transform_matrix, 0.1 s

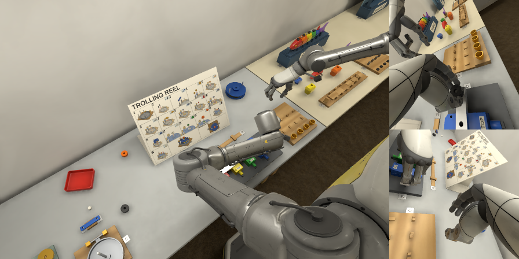R 546 -353 133, 0 0 -100, 50 87 0, 38, tips 14 23 134, 26 78 135, 7 78 136, -11 44 71. L 436 -198 76, 0 0 -100, -36 93 0, 24, tips 15 -28 134, 26 -68 135, 7 -68 136, -11 -47 60. Base. Camera 157 421 952, 47 -35 -81, -60 -80 -1
right matrix: -0.865 0.501 0.004 0.546 0.501 0.866 0.001 -0.353 -0.003 0.003 -1.000 0.133; gripper: 0.038; thumb: 0.014 0.023 0.134; index: 0.026 0.078 0.135; middle: 0.007 0.078 0.136; ring: -0.011 0.044 0.071
left matrix: -0.933 -0.361 0.002 0.436 -0.361 0.933 0.000 -0.198 -0.002 -0.001 -1.000 0.076; gripper: 0.024; thumb: 0.015 -0.028 0.134; index: 0.026 -0.068 0.135; middle: 0.007 -0.068 0.136; ring: -0.011 -0.047 0.060
base: 0.000 0.000 0.000

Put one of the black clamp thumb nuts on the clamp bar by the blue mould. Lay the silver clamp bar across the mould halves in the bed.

right matrix: -0.865 0.502 0.002 0.546 0.502 0.865 0.000 -0.353 -0.002 0.001 -1.000 0.133
left matrix: -0.999 -0.043 -0.002 0.435 -0.043 0.999 0.002 -0.198 0.002 0.003 -1.000 0.076; gripper: 0.008; thumb: 0.013 -0.050 0.127; index: 0.024 -0.058 0.132; middle: 0.006 -0.058 0.132; ring: -0.011 -0.046 0.060
